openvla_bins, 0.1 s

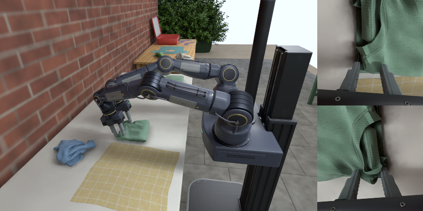R -187 91 1196, 30 87 39, -94 19 29, 36. L -206 149 1087, 30 87 39, 94 -19 -29, 36. Base. Camera 1457, -3 -89 -46

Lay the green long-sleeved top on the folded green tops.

124 128 128 129 125 134 84 123 127 128 129 125 134 83 128 128 128
